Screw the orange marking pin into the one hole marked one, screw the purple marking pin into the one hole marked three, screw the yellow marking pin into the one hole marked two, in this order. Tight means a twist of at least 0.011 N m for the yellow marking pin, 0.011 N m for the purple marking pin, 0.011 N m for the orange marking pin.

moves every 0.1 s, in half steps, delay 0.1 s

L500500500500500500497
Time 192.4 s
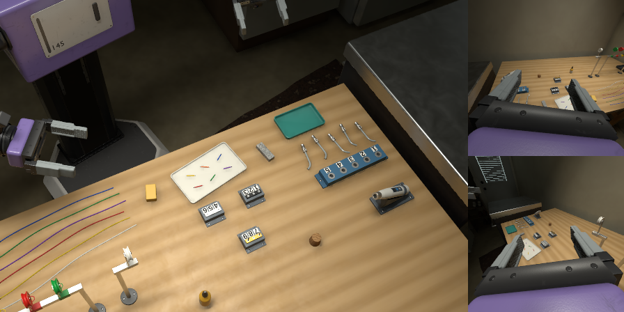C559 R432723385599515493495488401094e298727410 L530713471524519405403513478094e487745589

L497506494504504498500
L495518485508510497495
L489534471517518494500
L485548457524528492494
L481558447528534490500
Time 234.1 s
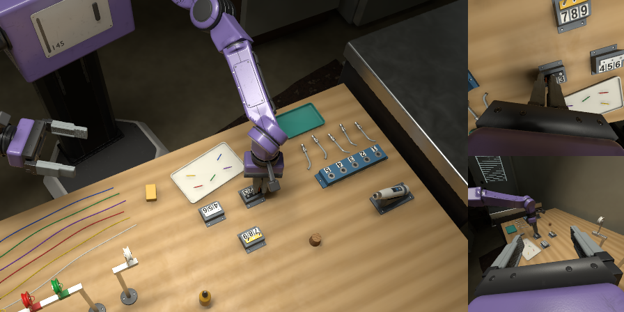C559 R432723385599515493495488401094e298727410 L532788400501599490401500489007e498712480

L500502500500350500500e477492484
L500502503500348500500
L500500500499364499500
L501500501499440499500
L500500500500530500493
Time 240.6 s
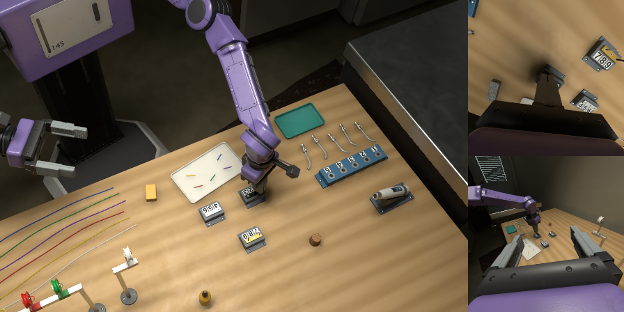C559 R432723384599515493495488401094e298727410 L532788400507599493431500427002e496710478

L500498500499652499500
L500498500499636499500
L500498500499560499500
L500498500500472500510
L500498500500400500507e496480499
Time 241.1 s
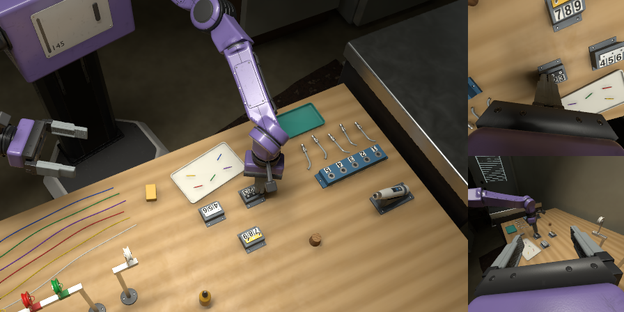C559 R433723384599515493495488401094e298727410 L532788400499599490400500510002e498713480

L500498500500366500500
L499500501500354500500
L501500501500350500500
L501500501500348500500
L501500501499362499500
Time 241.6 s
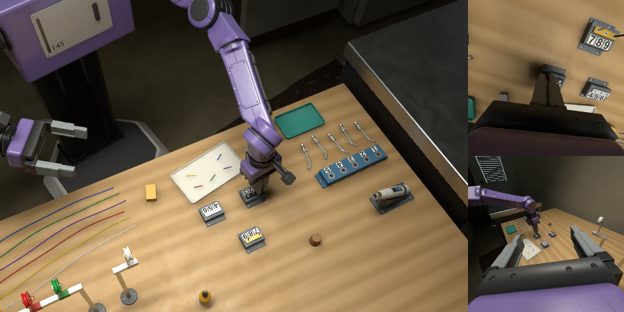C559 R432723384599515493495488401094e298727410 L532788400506600492424500435007e497710479

L500500500500440497500
L499500501501530499493
L500500500500600500500e515488514
L500500500500634500500
L500500500500646500500
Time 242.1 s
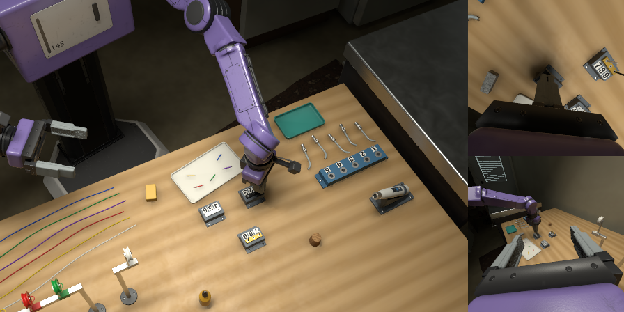C559 R432723384599515493495488401094e298727410 L532788400509599495446500416002e496711478

L499500501500650500500
L499500501500652500500
L499500501500638500500
L499500501500560500500
L500500500500472500510
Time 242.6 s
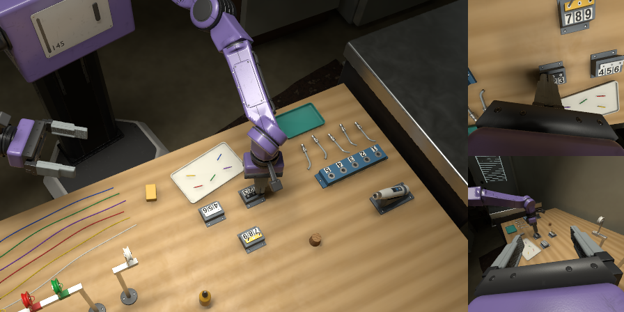C559 R433723384599515493495488401094e298727410 L532788400500599490400500500001e498712480

L501500501500400500507
L501500501500366500500
L501498501500354500500e484480488
L500498500500350500500
L500498500500348500500
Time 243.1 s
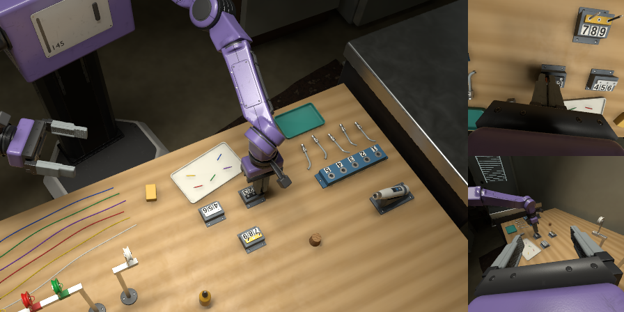C559 R432723385599515493495488401094e298727410 L533788400505599491412500452007e498711479

L500498500499362499500
L500500500500440497500
L500500500501528499493
L500500500500600500500
L501500501500634500500
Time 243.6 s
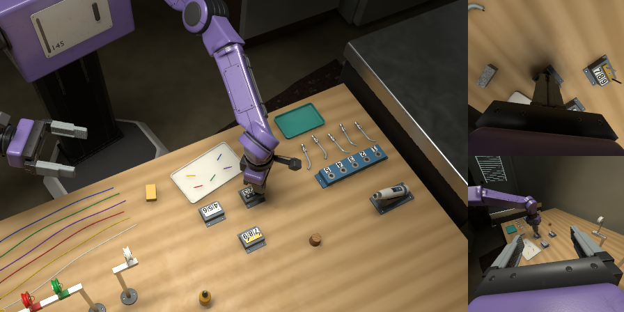C559 R432723384599515493495488401094e298727410 L532788400509599495454500411002e495711477

L500500500500646500500
L500500500500650500500
L500500500500652500500
L500500500500638500500
L500500500499560499500
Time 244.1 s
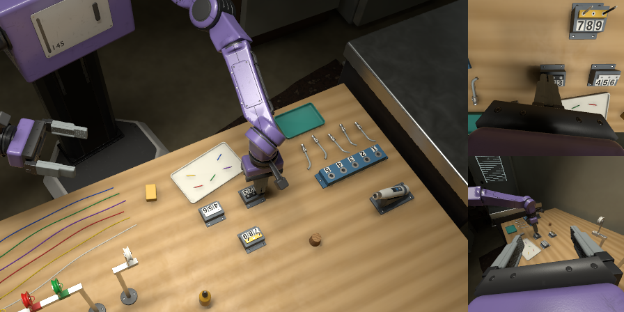C559 R432723384599515493495488401094e298727410 L532788400502599490402500480002e498712480

L500500500499472499510
L500500500500400500507e496478502
L501500501500366500500
L500498500500354500500
L501498501500350500500
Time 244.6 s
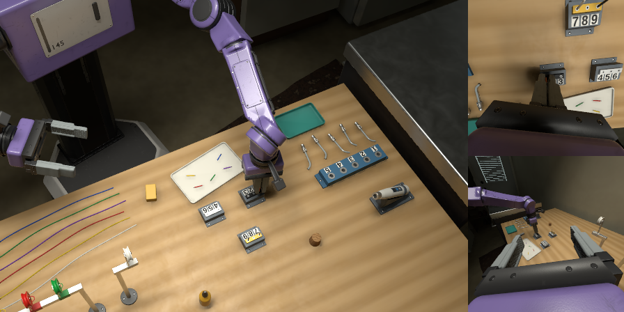C559 R432722385599515493495488401094e298727410 L532788400503599490404500470007e498711480

L500500500499348499500
L500500500499362499500
L500500500500436500500
L499500501500522500493
L500500500500592500500
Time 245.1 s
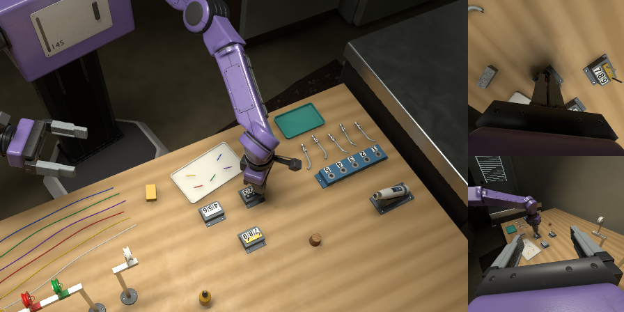C559 R432723384599515493495488401094e298727410 L533788400510599496465500406007e494711476

L499500501500624500500
L499500501500638500500
L499500501500640500500
L499500501500642500500
L499500501500634500500
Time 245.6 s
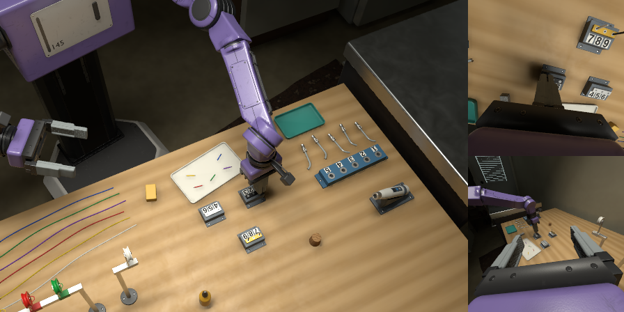C559 R432723384599515493495488401094e298727410 L532788400504599490407500463002e499711480

L499500501500598500500
L499500501500556500500
L499500501500524500500
hold
hold
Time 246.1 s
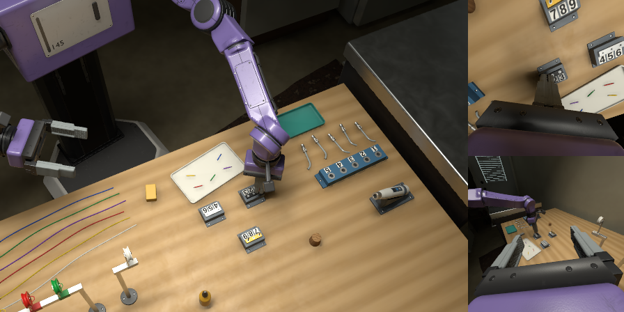C559 R432723384599515493495488401094e298727410 L532788400498599489401500514002e499714480

hold
L500500503500458500510e497484497
L500500503500414500507
L501498501500380500500
L501496501500364500500
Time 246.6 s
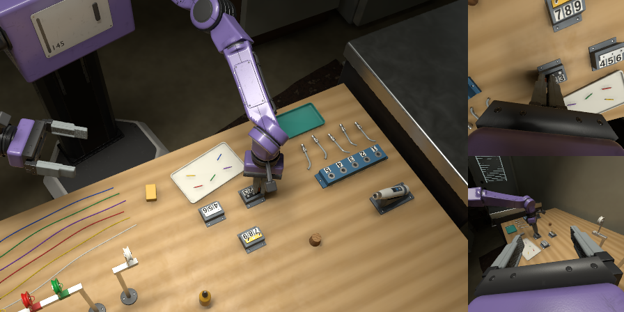C559 R432723385599515493495488401094e298728410 L532788400500599489400500499007e498712480

L501498501500360500500
L501500501500358500500
L500500500500360500500
L500500500500374500500
L500500500500448500500
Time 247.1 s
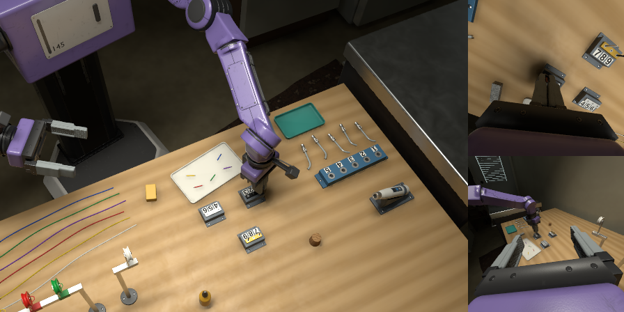C559 R432723384599515493495488401094e298728410 L533788400509599495450500414007e494711477

L500500500500534500493
L500500500500602500500
L500498500500634500500
L500498500500646500500
L500498500500650500500
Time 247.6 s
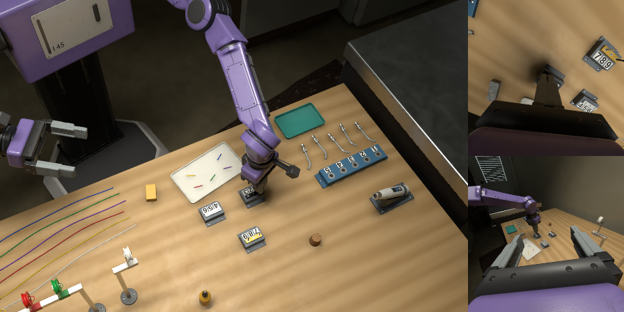C559 R432723384599515493495488401094e298728410 L532788400507599493431500427002e496711478

L500498500499652499500
L500498500499638499500
L500498500499560499500
L500498500500470500510e497490500
L500498500500400500507
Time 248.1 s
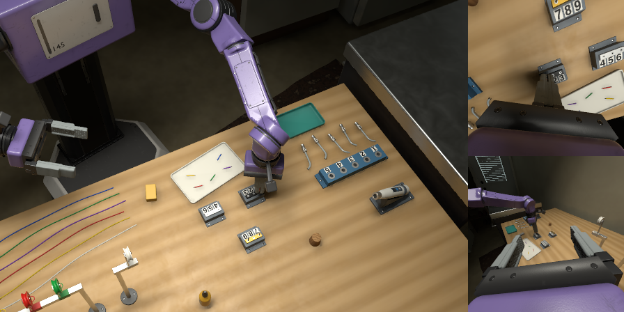C559 R433723384599515493495488401094e298728410 L532788400499599490400500510002e498713480

L500500500500366500500
L500502500500354500500
L501500501500350500500
L501500501500348500500
L500500503499364499500
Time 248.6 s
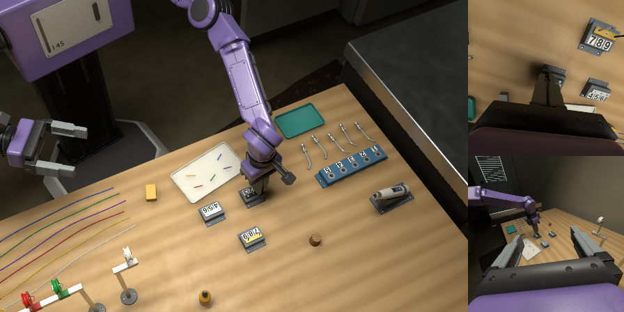C559 R432723384599515493495488401094e298727410 L533788400506599492424500435007e497711479

L500500500499440499500
L499500501501530499493e500490503
L500500500500600500500
L500500500500634500500
L500498500500646500500
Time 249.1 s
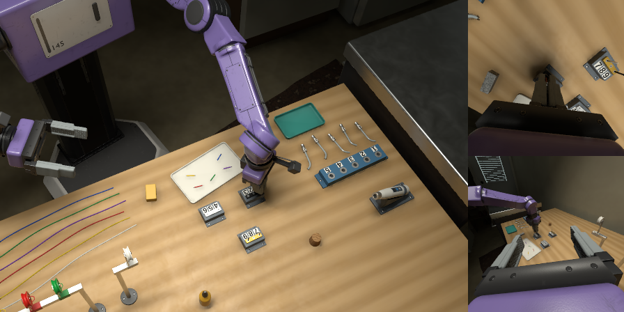C559 R432723384599515493495488401094e298727410 L532788400509599495446500416007e495710477

L499498499500650500500
L500500500500650500500
L500500500500636500500
L500500500500560500500
L500500500499472499507
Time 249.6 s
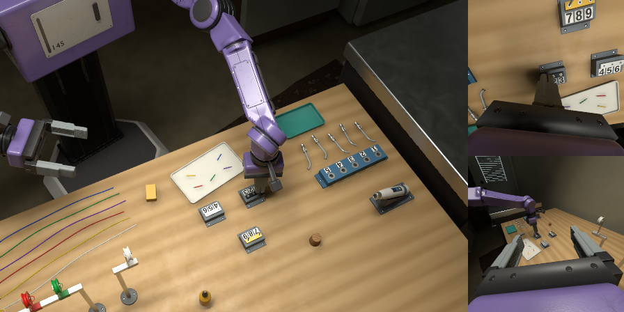C559 R432723384599515493495488401094e298727410 L532788400500600490400500499002e498712480

L500500500499400499500
L500500500499366499500
L500498500499354501500e484482485
L500500500499350501500
L501498501500348500500
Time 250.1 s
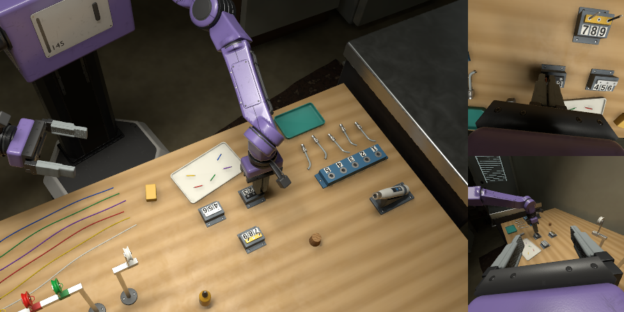C559 R432723385599515493495488401094e298727410 L532788400505599491412500452007e498711479

L500498500500362500500
L501500501501440499500
L500500500500530500493
L500500500500600500500
L500500500500634500500
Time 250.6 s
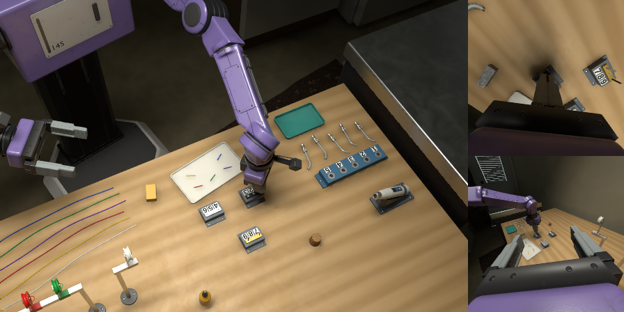C559 R432723384599515493495488401094e298727410 L532788400509599496460500409002e494711476

L499500501500646500500
L499500501500650500500
L499500501500652500500
L499500501500638500500
L499500501500560500500
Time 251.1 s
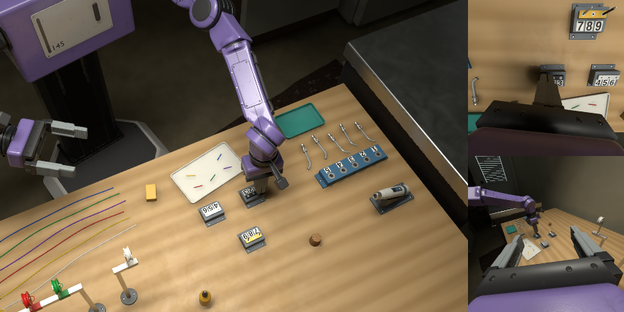C559 R432723384599515493495488401094e298727410 L532788400502599490402500480001e498712480

L500500500500472500510
L501500501500400500507e494478500
L501500501500366500500
L501498501499354499500
L501500501499350499500
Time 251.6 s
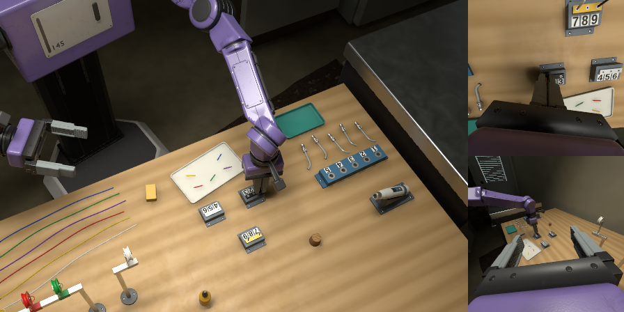C559 R432723385599515493495488401094e298727410 L532788400503599490405500470007e498711479

L500500500499348499500
L500500500500362500500
L500500500500440500500
L500498500500530500493
L499500501500600500500
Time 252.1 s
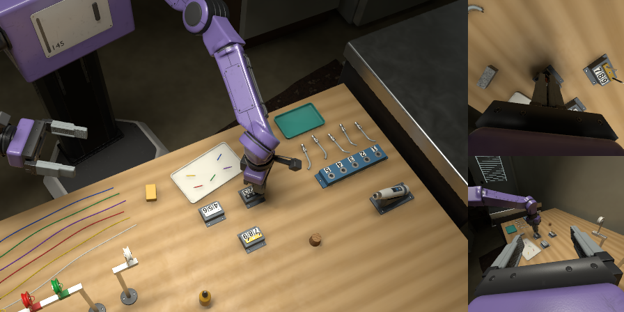C559 R432723384599515493495488401094e298727410 L533788400510599496465500406007e494711476

L500498500500634500500
L499498501500646500500
L499498501500652500500
L499498501500652500500
L499498501500636500500
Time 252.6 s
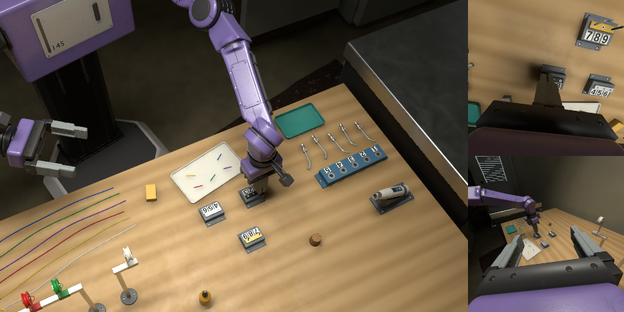C559 R432723384599515493495488401094e298727410 L532788400503599490404500471002e498712480

L499498501500560500500
L500498500499472499510e500490500
L501498501499400499507
L501498501500366500500
L501500501500354500500
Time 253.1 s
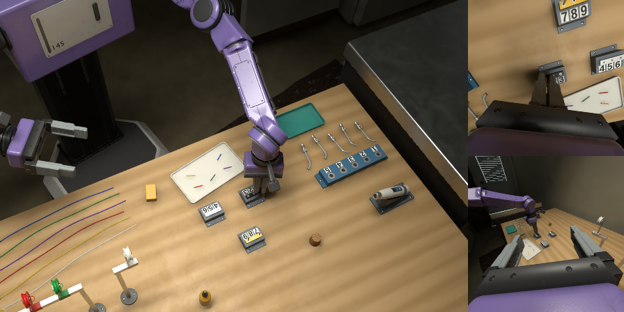C559 R432723385599515493495488401094e298727410 L532788400501599490401500489007e498712480

L500502500500350500500
L501500501500348500500
L500500500500362500500
L499500501500436500500
L499500501500522500493e501492501
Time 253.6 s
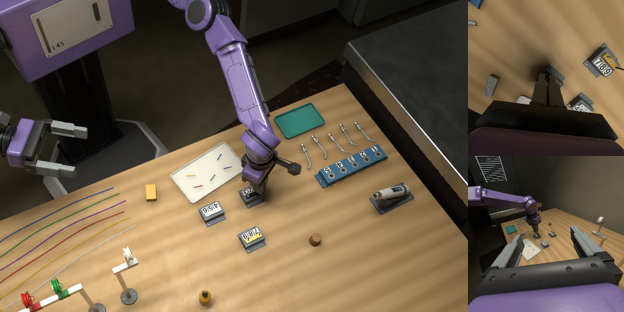C559 R432723384599515493495488401094e298727410 L533788400509599495456500410007e495711477

L500500500500592500500
L500498500500624500500
L500498500499636499500
L500498500499640499500
L500498500499642499500
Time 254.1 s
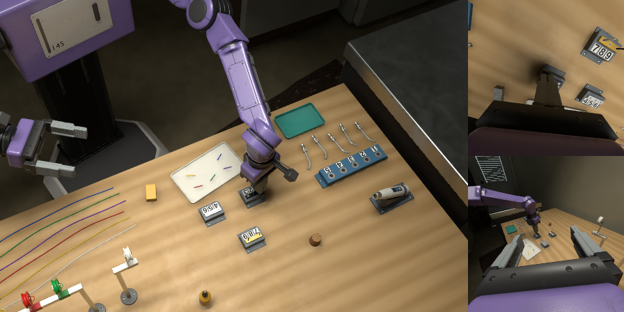C559 R432723384599515493495488401094e298727410 L532788400506599492421500438001e497710479

L500498500500634500500
L500498500500598500500
L500498500500558500500
hold
hold
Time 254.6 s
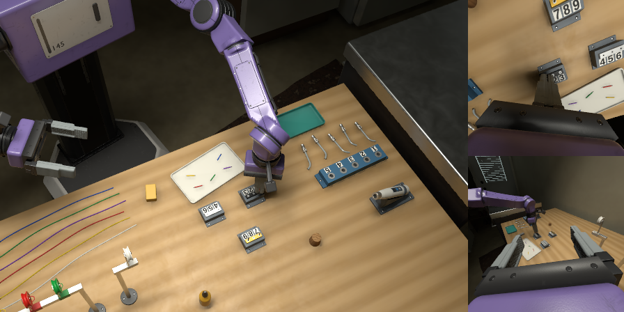C559 R432723384599515493495488401094e298727410 L532788400498599490401499512001e498714480

hold
hold
L500498500500456500510
L500498500500414500507
L501500501500380500500
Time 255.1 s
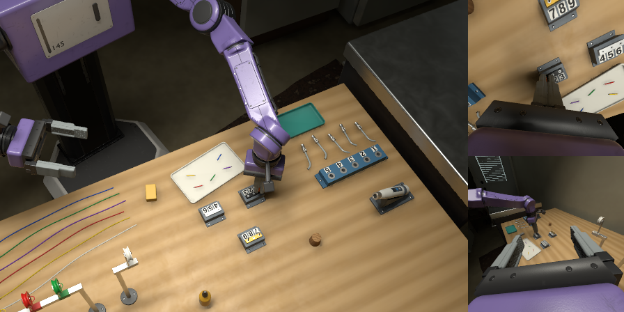C559 R432723384599515493495488401094e298727410 L532788400498599490401500512012e498714480

L500500500499366499500e493476496
L500500500499360499500
L499500501500358500500
L501500501500358500500
L501500501500374500500
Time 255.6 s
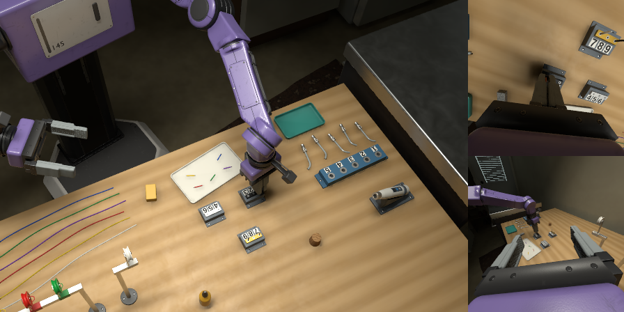C559 R432723384599515493495488401094e298727410 L532788400507599492427500431007e497710479

L501500501500444500500
L500500500500528500493
L500500500500592500500
L499500501500624500500
L499500501500638500500e518494519
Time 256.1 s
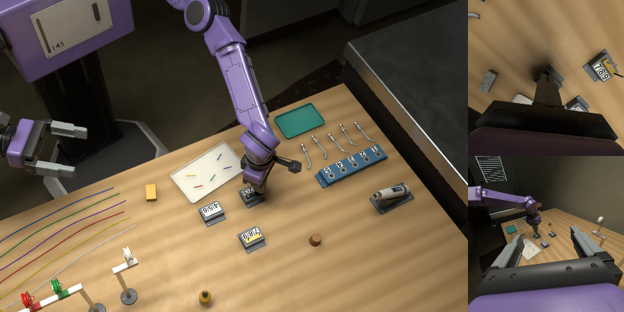C559 R432723384599515493495488401094e298727410 L533788400509599495449500414002e495711477

L499500501500642500500
L499500501501642499500
L499500501500636500500
L499500501500598500500
L500500500500558500500
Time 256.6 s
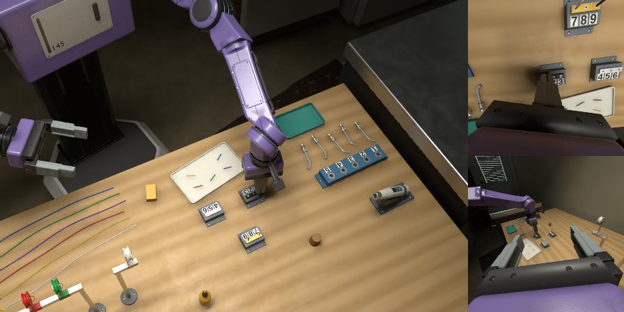C559 R432723384599515493495488401094e298727410 L532788400501599490400500490002e498712480

hold
hold
hold
hold
L500500500500500500510
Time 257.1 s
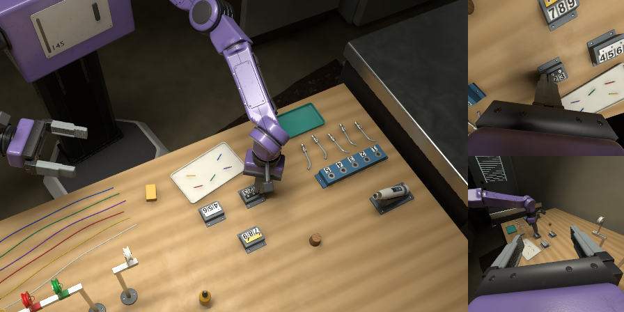C559 R432723385599515493495488401094e298727410 L532788400499599490401500516001e498714479

L500500500500500500507
hold
hold
L500498500500492500500
L500498500500454500500
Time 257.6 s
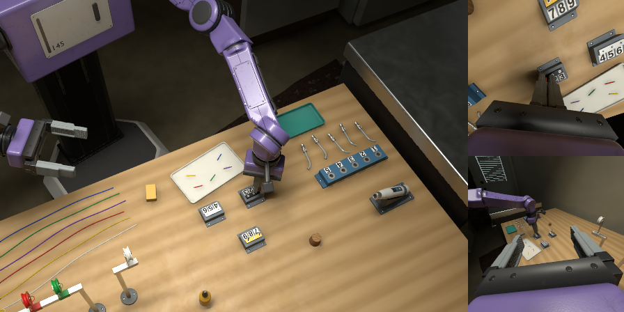C559 R432723384599515493495488401094e298727410 L532788400499600490401500516007e498714479

L501498501500410500500
L501500501499376499500
L501500501499360499500
L500500500499354499500e484486488
L499500501500360500500
